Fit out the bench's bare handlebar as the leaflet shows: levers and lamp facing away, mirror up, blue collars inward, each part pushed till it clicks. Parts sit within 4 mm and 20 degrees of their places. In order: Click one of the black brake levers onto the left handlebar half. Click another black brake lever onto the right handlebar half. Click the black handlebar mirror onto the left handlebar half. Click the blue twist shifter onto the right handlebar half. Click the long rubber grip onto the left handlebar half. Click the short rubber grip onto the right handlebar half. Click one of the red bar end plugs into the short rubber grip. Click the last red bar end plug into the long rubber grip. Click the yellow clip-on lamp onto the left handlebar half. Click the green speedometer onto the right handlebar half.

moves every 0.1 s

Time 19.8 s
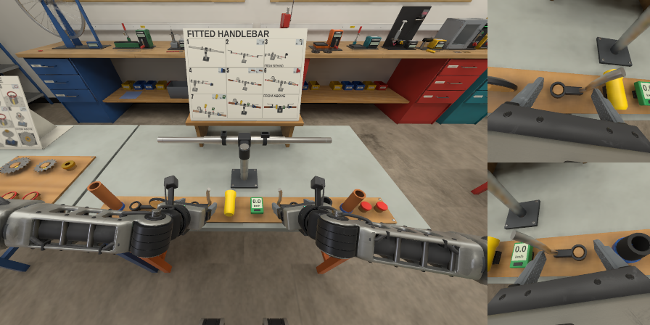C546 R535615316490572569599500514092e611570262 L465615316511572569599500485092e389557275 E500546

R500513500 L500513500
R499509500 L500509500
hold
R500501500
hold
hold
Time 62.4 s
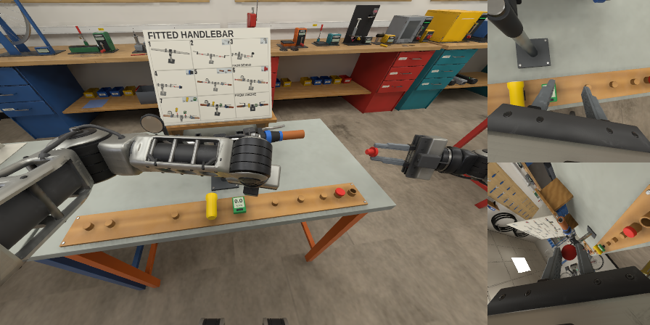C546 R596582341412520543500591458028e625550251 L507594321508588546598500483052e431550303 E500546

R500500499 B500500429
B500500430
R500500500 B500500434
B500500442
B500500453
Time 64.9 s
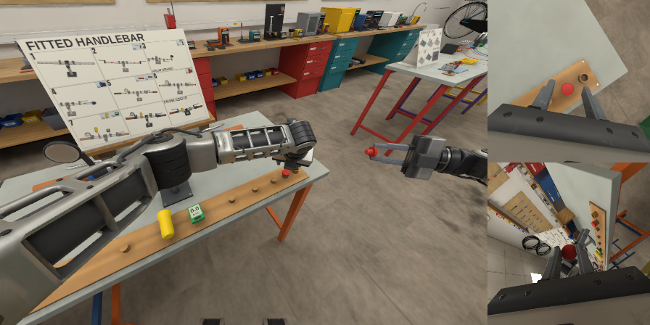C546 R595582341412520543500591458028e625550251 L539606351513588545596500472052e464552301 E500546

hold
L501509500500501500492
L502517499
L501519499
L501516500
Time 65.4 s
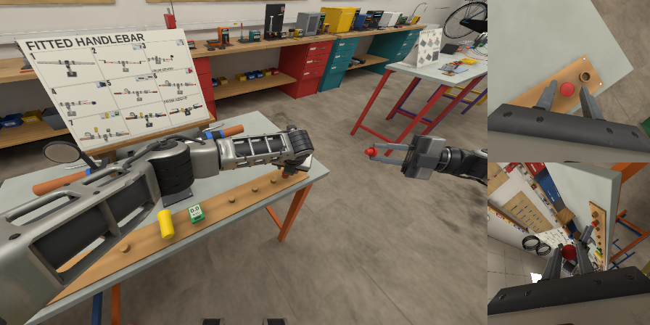C546 R595582341412520543500591458028e625550251 L539613351513588545596500471044e465554300 E500546

L500513500
L500508500
L500504500
hold
hold
L499500500500500500460
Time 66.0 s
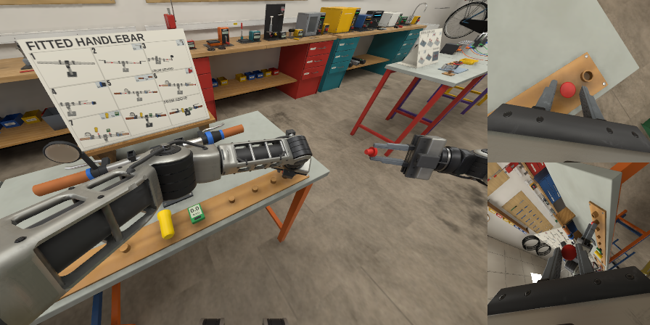C546 R595582341412520543500591458028e625550251 L539616351514588545596500471044e466556299 E500546

L499500500500500500460
L500500500500500500461
hold
L500499500
L500492500
L499484500
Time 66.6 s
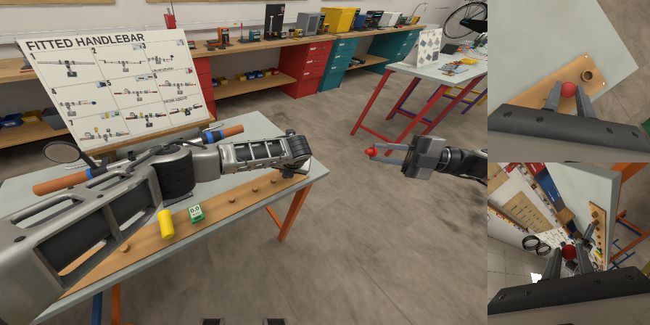C546 R595582341412520543500591458028e625550251 L539615351514588545596500471028e466556299 E500546

L497478499
L493474498499500498500
L479473493497500495500e465491511
L464473489496499492500e445493511
L456473487495498490500e437496506
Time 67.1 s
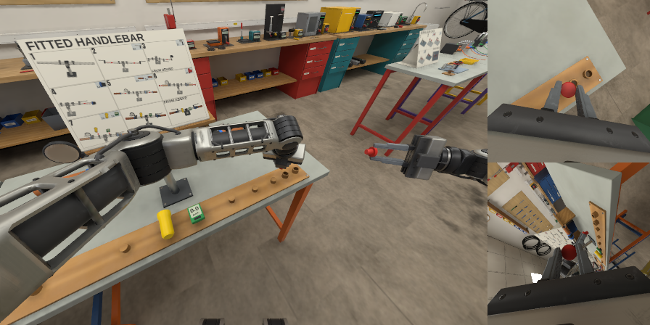C546 R595582341412520543500591458028e625550251 L530601348520588542596492472028e450551304 E500546

L455474486494498488500
L454476487495498487500
L453479488496498485500
L453480489497498483500
L453481489497499482500
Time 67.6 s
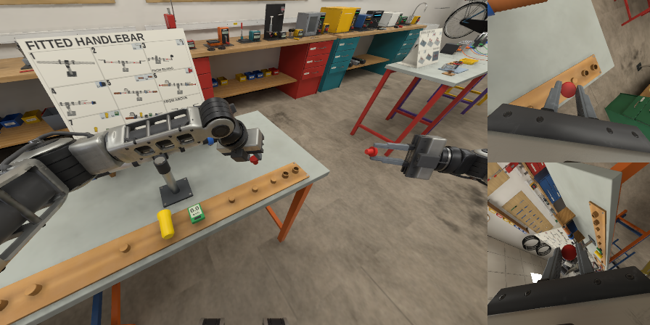C546 R595582341412520543500591458028e625550251 L505587341541583537591465477028e415553297 E500546

L453483488496500482500e439500463
L454484488495500483500
L455484487493501484500
L457485487492503484500
L461486488493504485500
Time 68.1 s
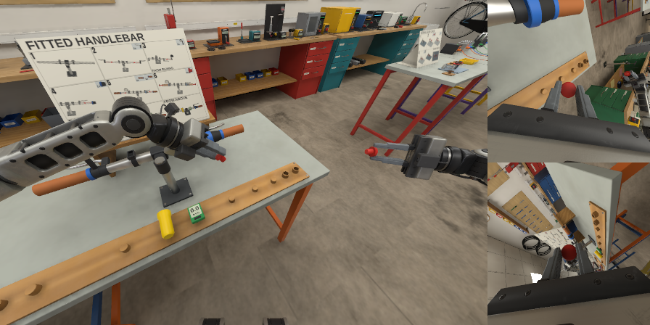C546 R595581341412520543500591458028e625550251 L480578334566570528575437481028e387552275 E500546

L467488489493504488500
L481493494495502493500
L494498499
L500500500500500500500
L500500500
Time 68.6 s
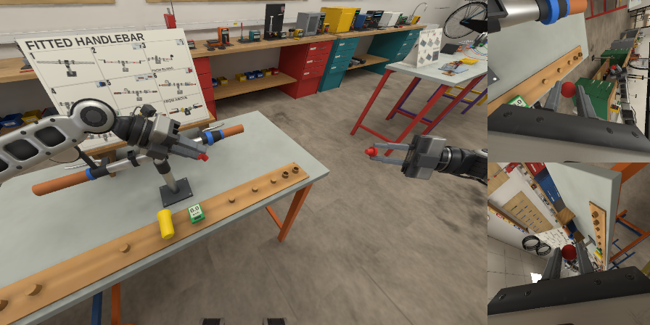C546 R595582341412520543500591458028e625550251 L471575331575563522566427483028e381550267 E500546

B500500501
B500500508
B500500521
R499500500 B500500536
R498500501 L499501500 B500500549
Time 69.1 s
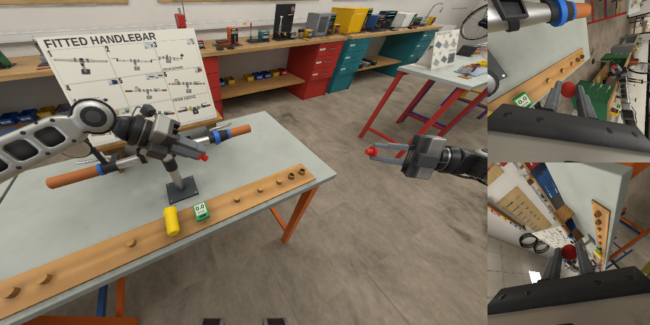C546 R595582341412520543500591458028e625550251 L471575331574563522567427483028e381550267 E500546

B500500560
L499500500 B500500567
B500500571
R499500500 B500500571
B500500568
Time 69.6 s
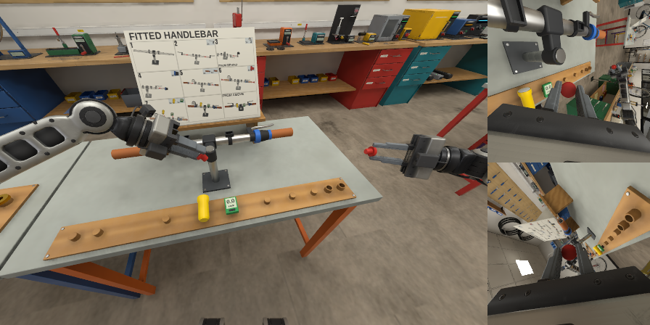C546 R595582341412520542500591458028e625550251 L471575331574563522567427483028e381550267 E500546

R500500500 B500500561
B500500552
B500500540
R501500499 B500500526
R502500499 L501500500 B500500512
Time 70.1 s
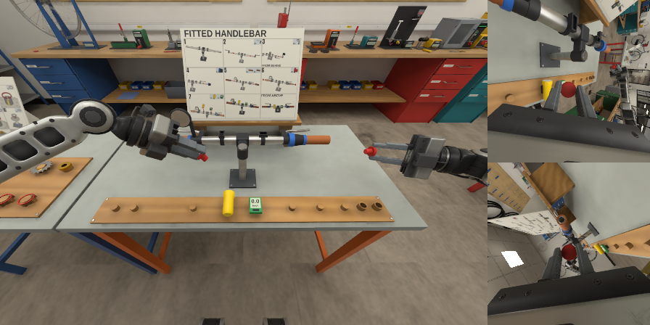C546 R595582341412520543500591458028e625550251 L471575331575563522566427483028e381550267 E500546

L502500500
hold
hold
hold
R491510509504501496500 L483506505498496496500
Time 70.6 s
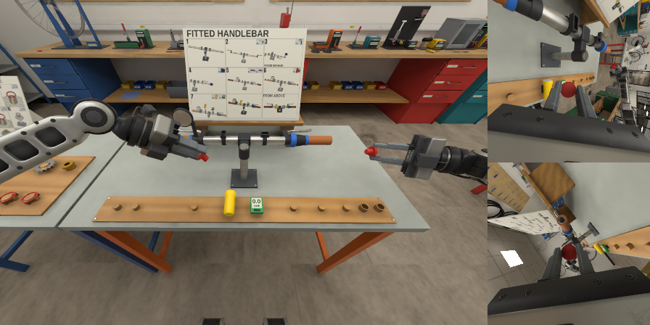C546 R595582341412520543500591458028e625550251 L471575331575563522566427483028e381550267 E500546

R482519521508502492500e491520508 L465512511496492492500
R481514535508505495500e484531517 L454514514495490490500
R489506544504507501500e477531526 L452514516494489490500
R494504540498503504500e473522539 L453513517494489489500
R494506530492496505500 L454511518494490489500
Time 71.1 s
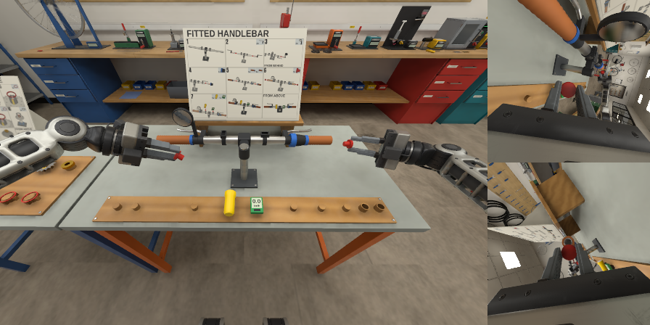C546 R588588359415519549501594465028e615563264 L448582338580551530554416502028e376550255 E500546

R490505518492494503500 L454510519494490488500
R486503508495496501500 L453508522494489486500
R491501502 L455506523493490486500
R496500501 L458505524492491486500
L464505526491492485500
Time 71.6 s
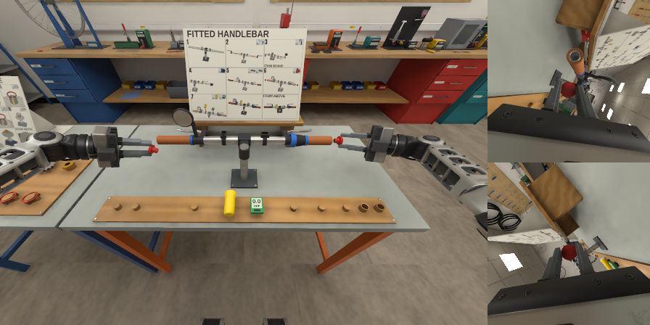C546 R583589364412520543501591458028e609563274 L423586350585535540528406521028e378556257 E500546

R500500500 L470505527490493485500
L479505527489494486500
L487506526488496487500
L499505519491498491500
L510503511495499495500e514508513
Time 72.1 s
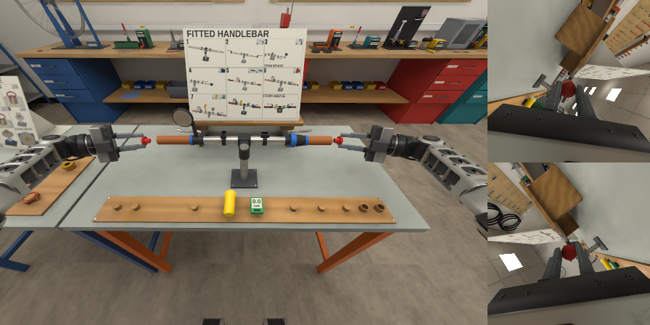C546 R583589364412521543501591458028e609563274 L414589363588520542502408540028e390561274 E500546

L509501505497499498500e506508502
L504501502
hold
hold
R497500500500500501500 L503500499
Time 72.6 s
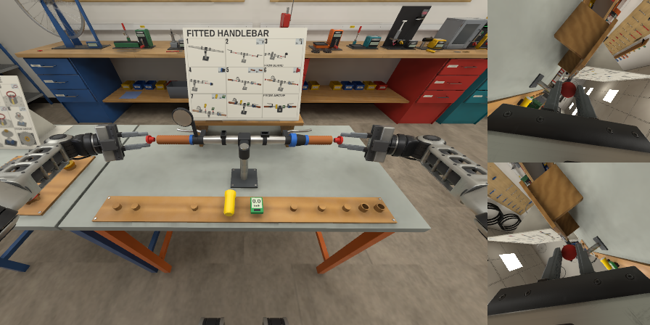C546 R583589364412520543500591458028e609563274 L416589364588520543500409542028e392563274 E500546

R494500500 L506500499501500501500
R492500500 L507500500
R492500500 L508501500
R491500500500501500500 L509501499
R491500500 L509500500
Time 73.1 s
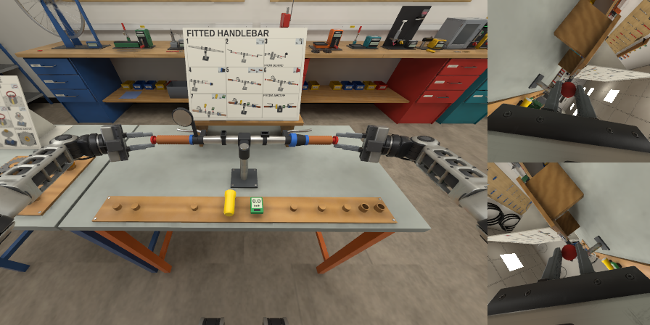C546 R579589364412520543499591458028e609564272 L420589364588520543501409541028e391564272 E500546

R494500499 L507500500
R496500500
hold
hold
R494500500 L505501500
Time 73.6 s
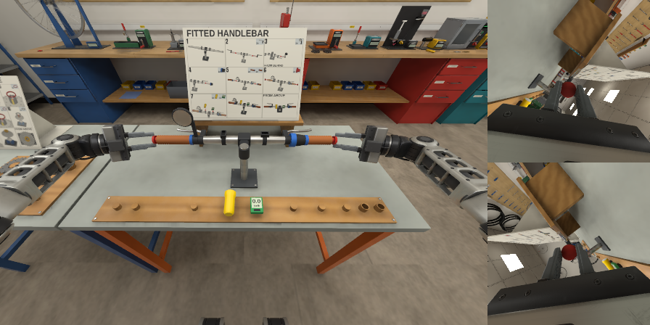C546 R578589364412520544499591458028e610565271 L422589364588520543501409541028e391564272 E500546

R490500500 L508501500499499500500
R489500500 L510501500
R487500500 L513501500500501500500
R485500501 L515501500
R484500501 L516501500
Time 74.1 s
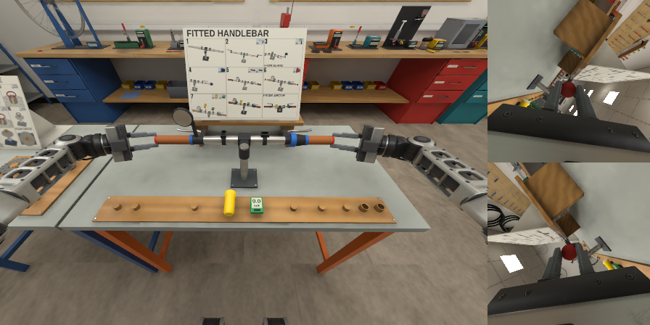C546 R576589364413520545499591458028e610565270 L423589364587521545500409542028e390565270 E500546

R486500500 L514501500
hold
R490500500 L510501500
R495500500 L505500500
R499500500 L501500500
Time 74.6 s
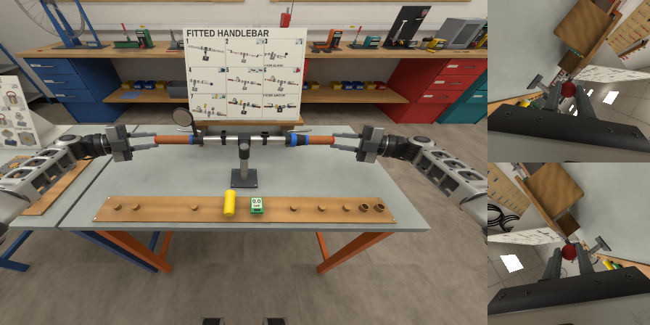C546 R576589364413520544499591458028e610565270 L423589364587521544500409542028e390565270 E500546

R502500500 L498500500
R503500500
L497500500
hold
hold
R503500500500501500532 L497500500500500500529
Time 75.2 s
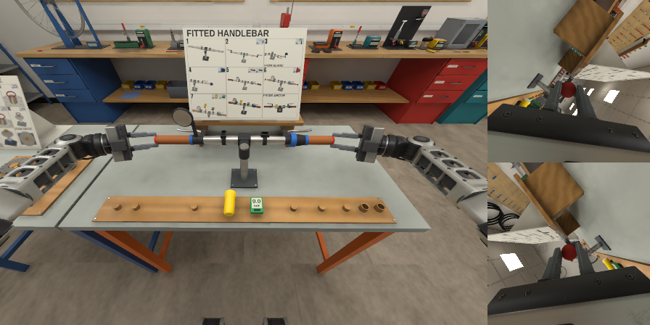C546 R576589364412519543499591458028e609565271 L423589364588520543501409542028e391565271 E500546

hold
hold
hold
R505499496501499498500 L496499496500500502500
R513497490501498495500 L489496489501501505500
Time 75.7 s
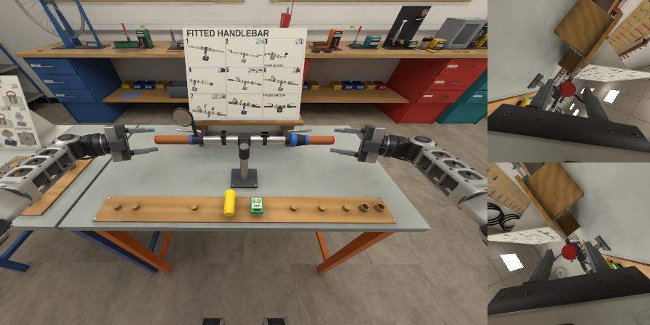C546 R577589363412520544500591458060e610565270 L422589363588521543502409542057e390564270 E500546

R514497486502497491500 L490495483501502509500
R506499485503496487500 L500495482501503513500
R499501486503496484500 L509496482502505516500
R497501486504495482500e515483486 L512497481502505518500
R496501487504495482500 L514498481502505519500
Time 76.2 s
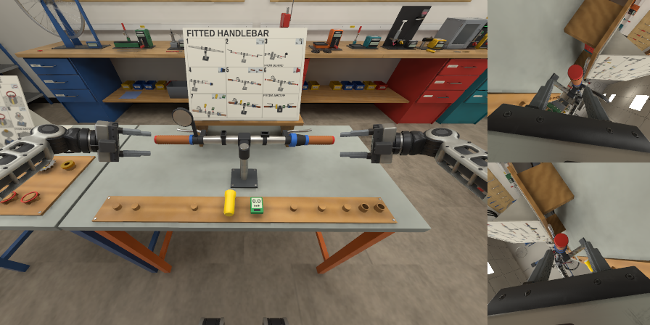C546 R580588356417540539526590464060e617559263 L423586354582542539527412538057e381558261 E500546

R496501487504495482500 L517500480502505518500
R494502487504494482500 L520501480503506518500
R492502487503494482500 L524503479503506518500
R490503487503495482500 L529507478502506518500
R487504486503495482500 L534510477501506518500
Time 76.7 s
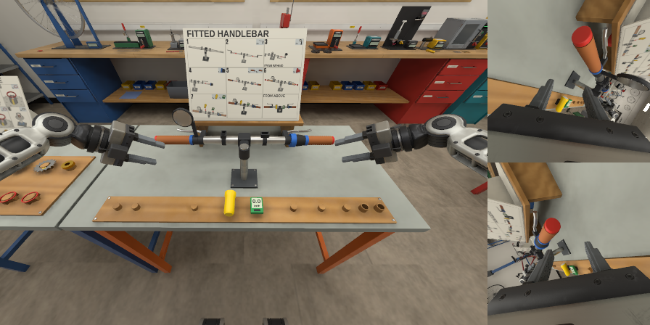C546 R576590349431564535558577475060e623551258 L435588343567567533560426530057e376550256 E500546

R483505486503494482500 L538511476502507518500e501495507
R479507486503494482500 L541513475502507517500
R475508485503494482500 L542514476502507517500
R472509482502494482500 L541515478502507518500
R472508480502494482500 L539514480503506518500
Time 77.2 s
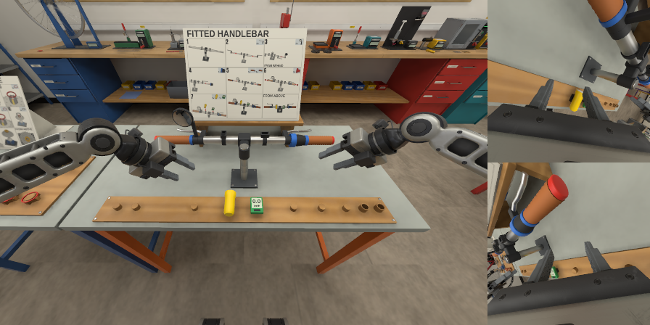C546 R564594340453582532584553486060e623549258 L457595329545585529584449518057e381552264 E500546

R474507478502494482500 L537513482503506518500
R476506476502495482500 L536512483503506518500
R477505474502496481500 L536511484504505518500
R479504473501496482500 L535511485504505518500
R481503473501497482500 L532510487503505517500
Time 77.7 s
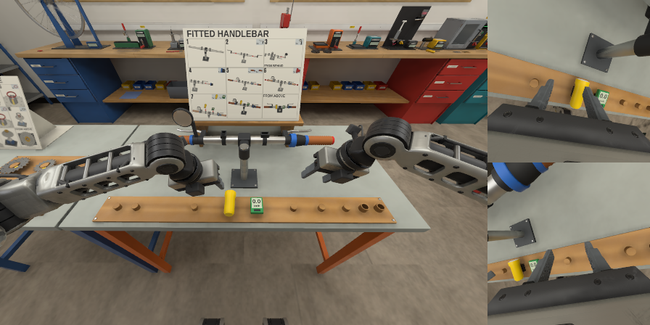C546 R551597326481592533598522496060e619552265 L477602320517593531598480506057e399561283 E500546

R483503474501497484500 L528509489503505515500
R485501477501498486500 L524507490503504513500e540502523
R490501484501499490500 L517504493502503509500
R496500493e494500508 L507502497
R499500498500499499500 L501501499500500501500
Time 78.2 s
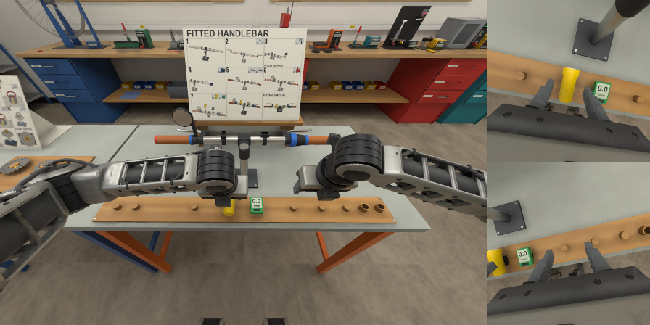C546 R545597316500594535600500499060e612556274 L488605316500594535600500500057e416563293 E500546

hold
hold
hold
L501510500499500499494
L502520500
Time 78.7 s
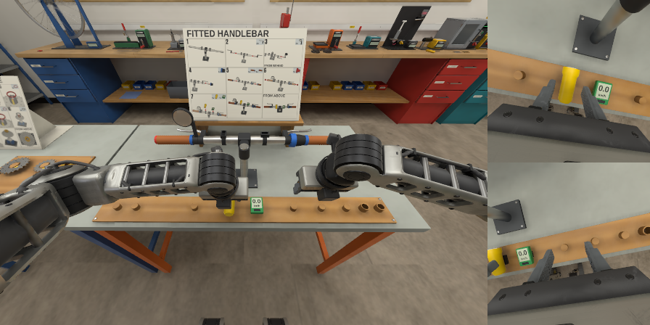C546 R545597316500594535600500500060e612555274 L488608316500594534600500500051e417564293 E500546

L501522500
L501519500
L500514500
L500509500
L500504500
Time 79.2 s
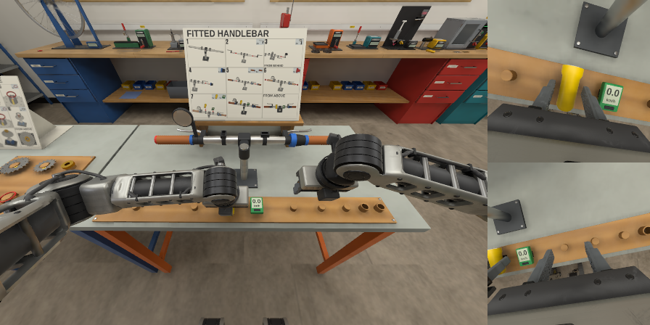C546 R545597316500594535600500500060e613555274 L489616316500594534600500500051e417568291 E500546

hold
L500500500
hold
L500500500500500500460
L500500500500500500460
L500500500500500500460
L500500500500500500490
L500499500500500500490
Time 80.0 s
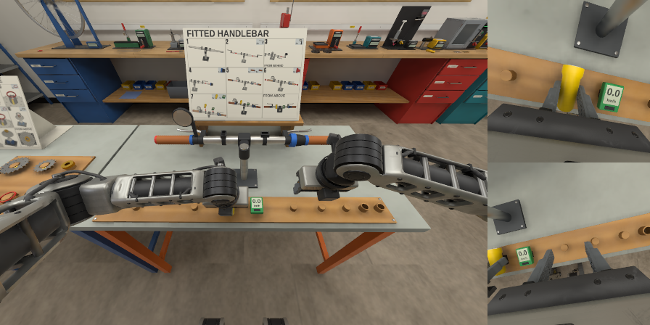C546 R545597316500594535600500500060e613555274 L489616316500594534600500500031e417568291 E500546

L500495500500500500490
L500488501
L500478505
L500469512501500499500
L499462521502500499500e499479511
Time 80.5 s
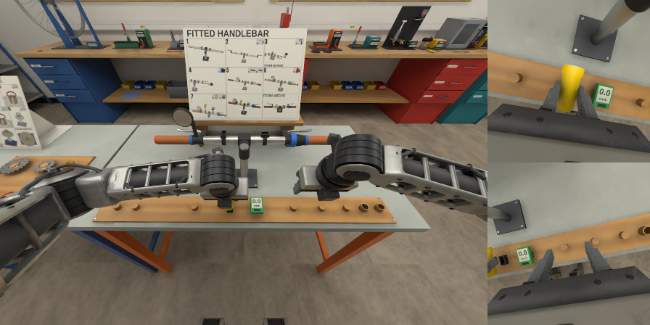C546 R545597316500594535600500500060e613555274 L489607319501594535600499500031e417564293 E500546

L497458528503500500500e500474513
L496457532502501501500
L496457533501502503500
L495458534500502504500
R498501500 L494461534500502504500
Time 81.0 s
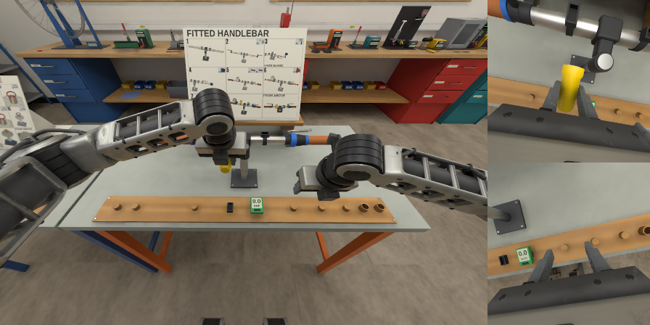C546 R545597316500594535600500500060e612555274 L486584336499593537600502497031e419550300 E500546

R484505500 L494466536499501503500
R468509500 L494472538
R457512501 L494480541499499499500
R452513501 L494488540499498497500
R453513500 L496497534500497496500
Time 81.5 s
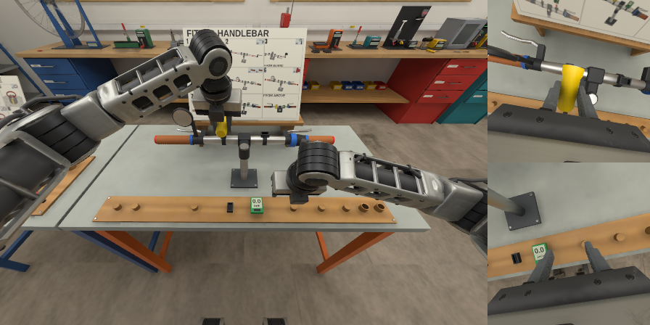C546 R527602316500594534600500500060e597564285 L483571356498594534600503498031e424540303 E500546

R457512500e460512519 L497504526500498497500
R464510500e466507515 L498507515500499498500
R471508500 L499508505
R483505500
hold
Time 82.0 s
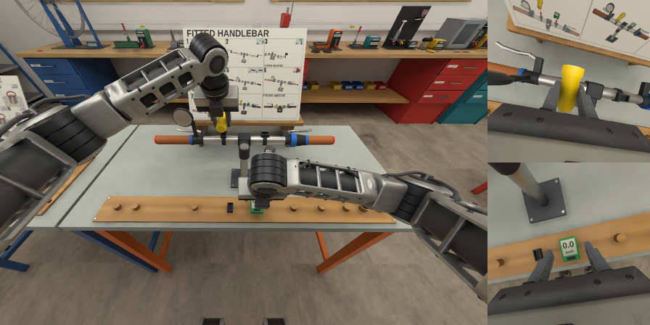C546 R510607316500594535600500500060e581568292 L482573364500594534600500500031e426541304 E500546

L501500500
hold
R500501499500500500496 L500501500
R500509499 L500503500
R501517499 L501505499501499500500
